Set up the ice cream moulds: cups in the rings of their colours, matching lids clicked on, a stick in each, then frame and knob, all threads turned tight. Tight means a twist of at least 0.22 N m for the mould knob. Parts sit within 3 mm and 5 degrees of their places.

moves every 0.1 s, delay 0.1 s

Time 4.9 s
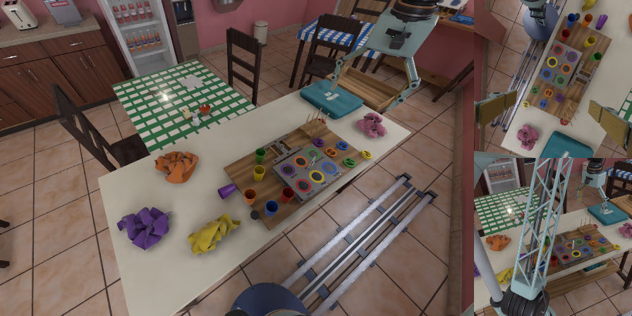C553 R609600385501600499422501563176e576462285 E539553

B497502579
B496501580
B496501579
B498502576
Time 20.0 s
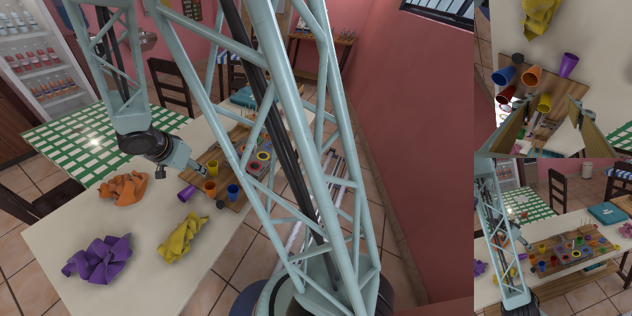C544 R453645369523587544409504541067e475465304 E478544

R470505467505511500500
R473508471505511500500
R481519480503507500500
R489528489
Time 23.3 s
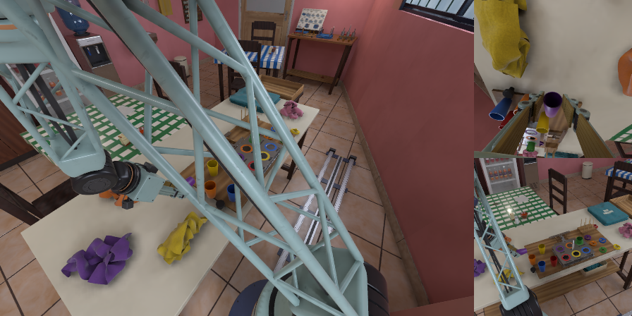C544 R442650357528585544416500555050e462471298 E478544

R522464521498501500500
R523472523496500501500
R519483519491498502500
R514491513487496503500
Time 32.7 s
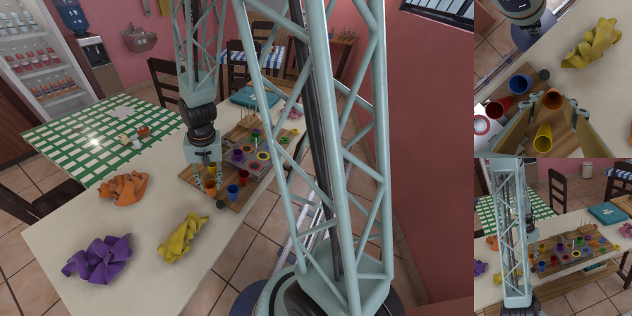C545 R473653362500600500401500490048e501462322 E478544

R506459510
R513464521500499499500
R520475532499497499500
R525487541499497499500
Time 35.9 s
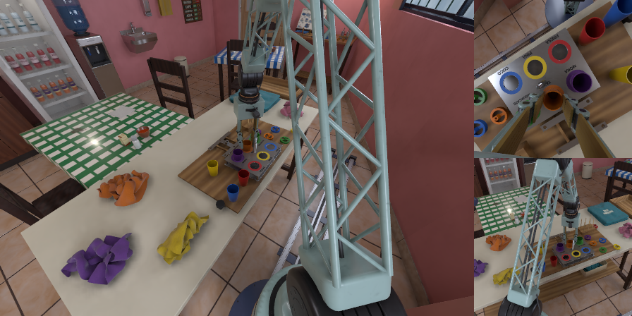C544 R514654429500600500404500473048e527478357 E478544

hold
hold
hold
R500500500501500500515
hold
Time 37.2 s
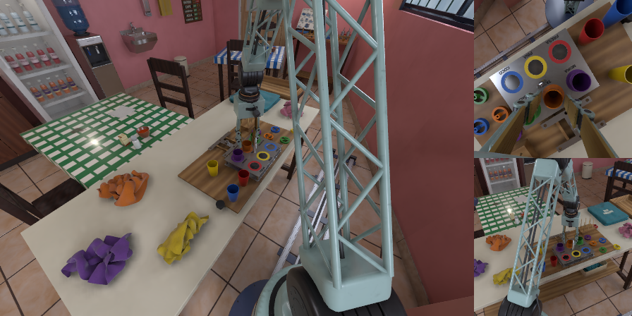C545 R514650429500600500404500473064e527475354 E478544

R480466492500500500504
R465481487
R455495481
R453501476
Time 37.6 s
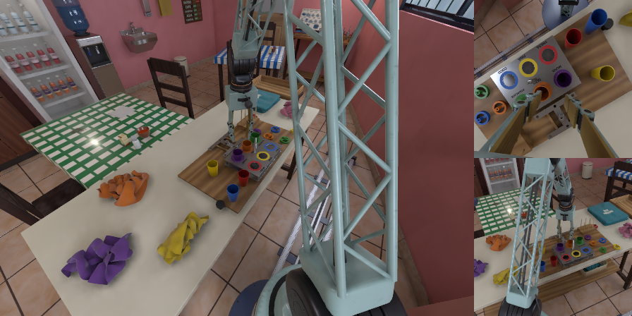C545 R500640424501600501404501473064e521470345 E478544

R456503471
R460505467
R464505462
R468504458
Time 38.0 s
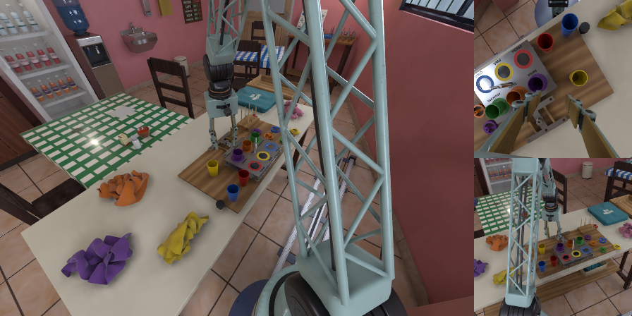C544 R484642412502600501404502473068e513468340 E478544

R474505458
R480507462
R487510473
R493511486
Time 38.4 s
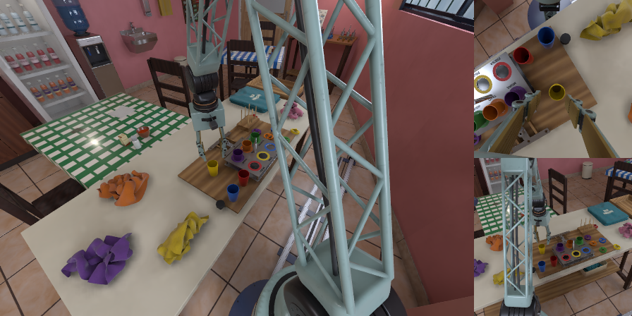C544 R473645394501600502404502473068e505465331 E478544

R498508495
R500504499
hold
R500501500
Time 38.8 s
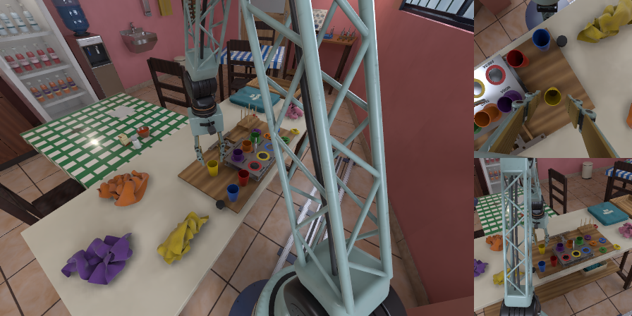C544 R472647393500600501404501473068e504466332 E478544

hold
hold
hold
R500505501
R501510502
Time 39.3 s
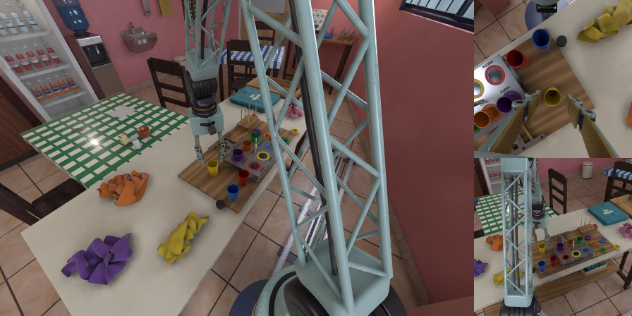C544 R472647393500600500404500473068e504466332 E478544

R501516502
R500519500
R500516500
R500510500
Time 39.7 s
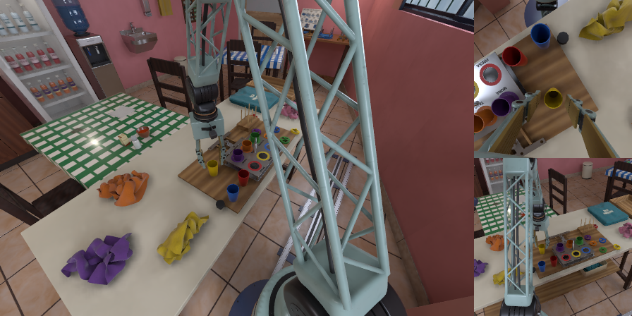C545 R473655393500600500404500473068e502470338 E478544

R500504500
hold
hold
R500499500500500500470
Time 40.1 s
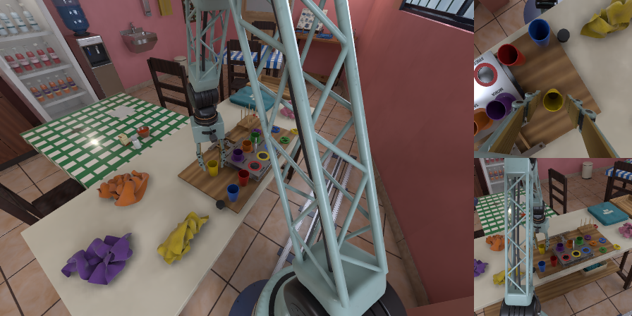C544 R473656393500600500404500473068e501471339 E478544

R500500500
hold
hold
hold
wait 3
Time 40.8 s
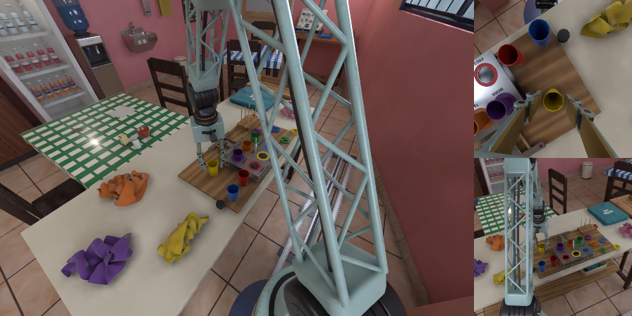C544 R473656393500600500404500473050e501471339 E478544

hold
hold
R500499500
R500492500
R503483500
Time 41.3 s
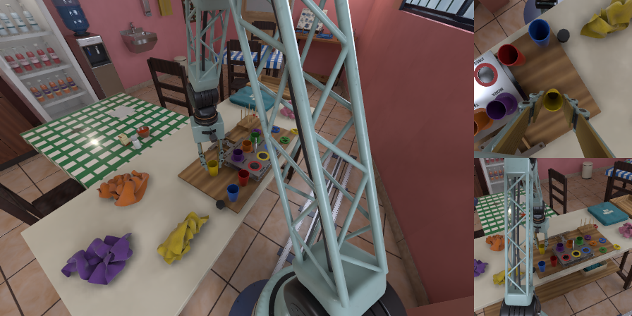C545 R473656393500600500404500473048e502470338 E478544

R515474500
R529471501
R543478502
R552490503
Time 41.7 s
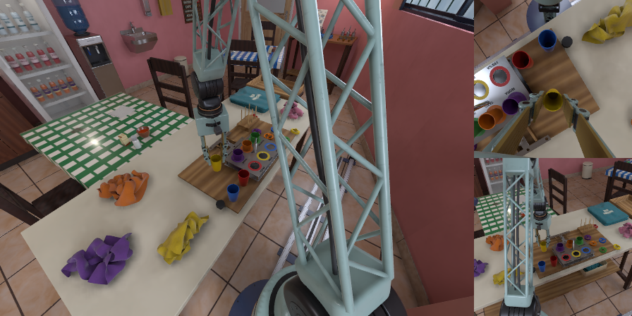C544 R482645394499600501404500473048e513463331 E478544

R555497507
R554496512
R553496516
R552497521
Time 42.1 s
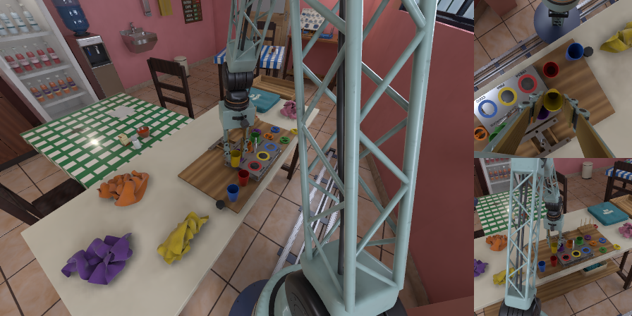C544 R505642397498600500404498473048e526461332 E478544

R550497526
R547497529
R541499529
R533502525
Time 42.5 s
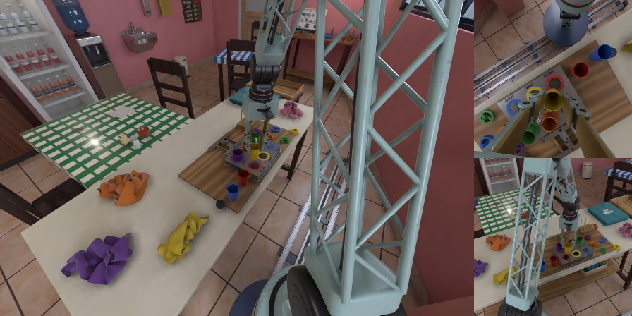C544 R524640407498600499404498473048e535463336 E478544

R521507517
R510510508
R503507503
R500503500
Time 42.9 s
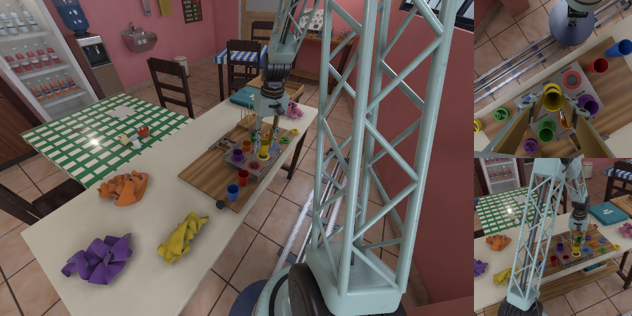C545 R534643415499600499404499473048e540466342 E478544

hold
hold
hold
R500506500
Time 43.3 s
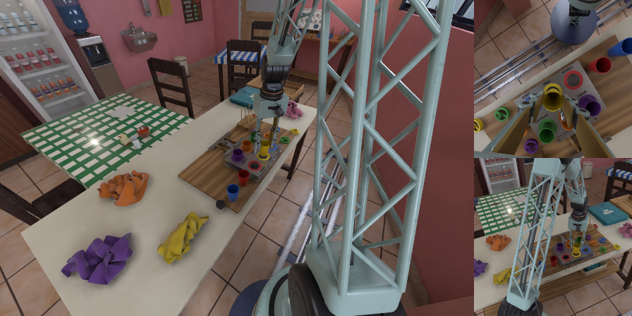C544 R534643415500600500404500473048e539466342 E478544

R501513500
R501521501
R500524500
R500520500
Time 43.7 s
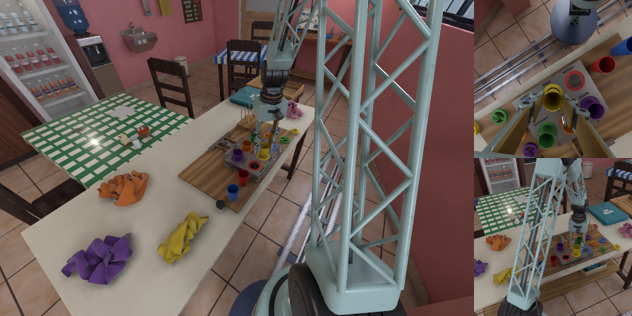C544 R535650415500600500404500473048e539470348 E478544

R500512500
R500505499
hold
R500500500
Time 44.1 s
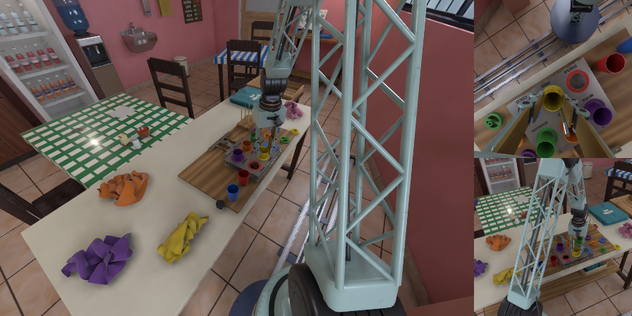C544 R535655415500600500404500473048e539471351 E478544

hold
hold
hold
R500500500500500501515
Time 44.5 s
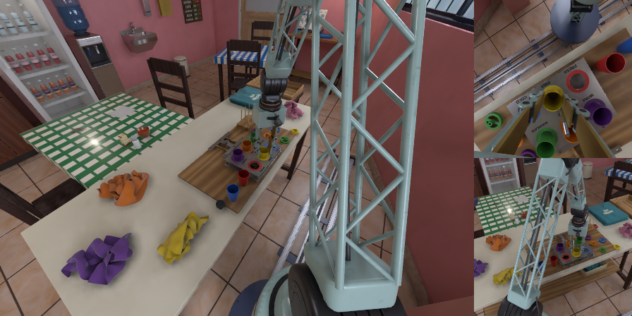C544 R535655415500600500404500473048e539471351 E478544

hold
hold
hold
hold
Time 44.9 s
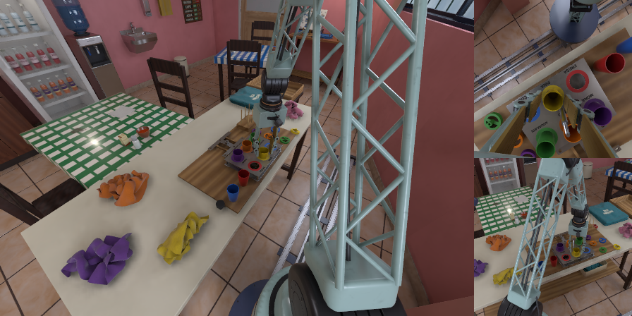C544 R535655415499600500404499473064e539471351 E478544

hold
R500497500
R500491500
R497481496500500500504
R493470490
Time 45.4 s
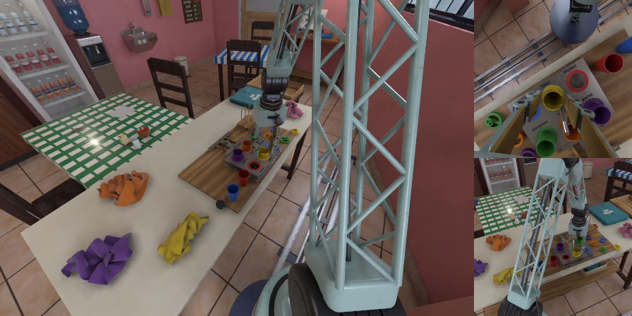C545 R535652415499600500404499473064e539469347 E478544

R486472480
R478486469
R472498462
R470500459
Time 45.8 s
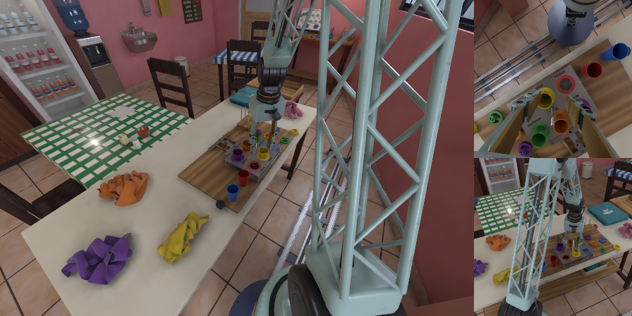C544 R529643407500600501404500473068e536463337 E478544

R470500459
R471501459
R474502462
R478504469
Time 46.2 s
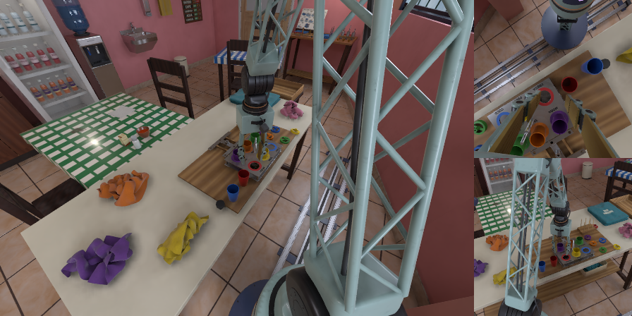C544 R514643386501600502404501473068e527457325 E478544

R484507479
R492509489498500501500
R498509496
hold
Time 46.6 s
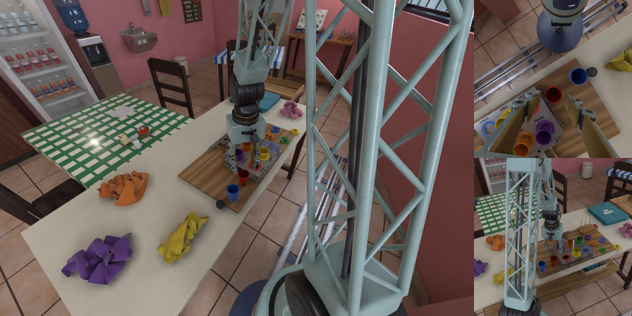C544 R508646379501600501404501473068e524457324 E478544

hold
hold
hold
R500505500
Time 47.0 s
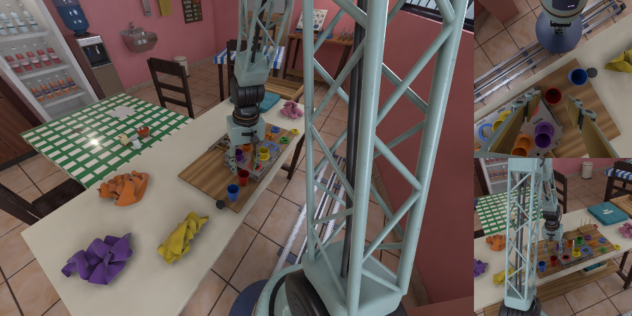C544 R508647378500600500404500473068e524458325 E478544

R500511500
R500517500
R500519500
R500516501
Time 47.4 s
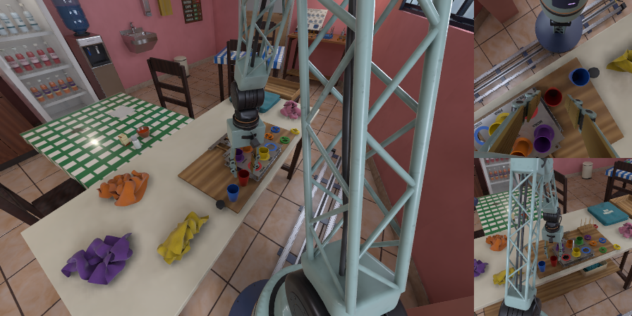C544 R509653378500600500404500473068e522462332 E478544

R501510500
hold
R500501499
hold
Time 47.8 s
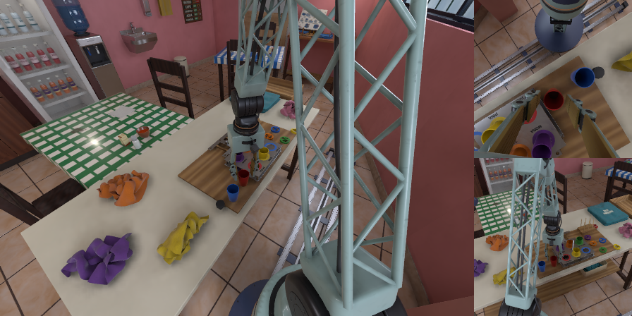C544 R509656379500600500404500473068e522463334 E478544

R500500500500500500470
hold
hold
hold
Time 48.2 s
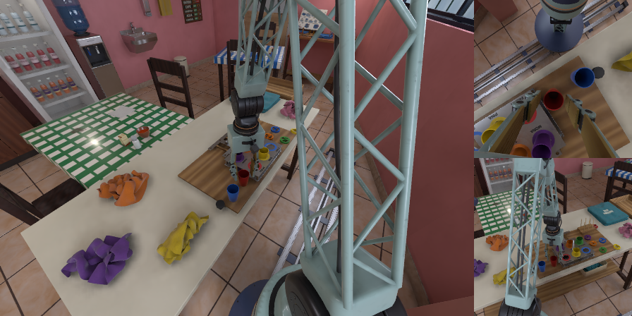C544 R509656378500600500404500473055e522463334 E478544

hold
hold
R500499500
R500493500
R501485501
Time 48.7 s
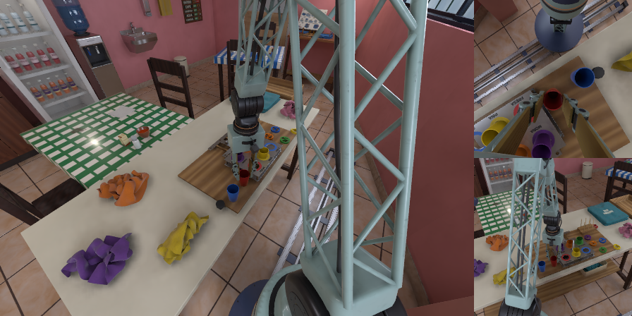C545 R509656378500600500404500473047e522462333 E478544

R504472506
R509464513
R518470525
R525483535
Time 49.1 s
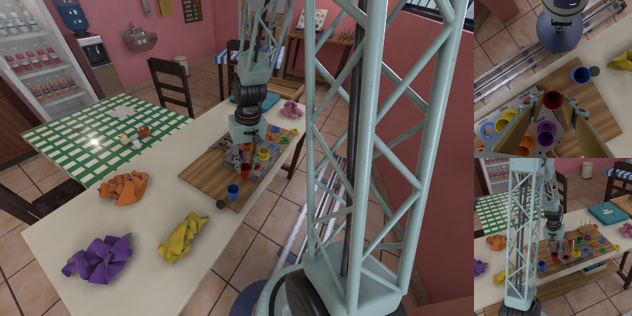C544 R511645381500600500404500473047e526458325 E478544

R526496537
R522502531
R514508520
R507509508
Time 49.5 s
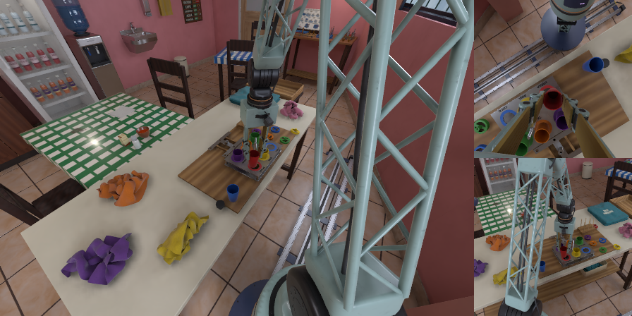C545 R522641396498600498404498473047e533460332 E478544

R502506503
hold
hold
hold
